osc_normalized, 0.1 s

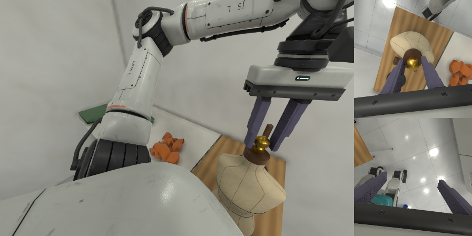R 345 -275 375, 0 0 -100, 0 -100 0, 128. L 359 216 375, 0 0 -100, -86 52 0, 41. Base. Head 70 30. Camera 101 85 565, 29 81 -50, 94 -34 0

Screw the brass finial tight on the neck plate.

[0.000, 0.000, 0.000, 0.000, 0.000, 0.000, -1.00, 0.000, 0.000, 0.000, -0.003, -0.001, 0.192, 0.98, 0.000, 0.000, 0.000, 0.000, 0.000]
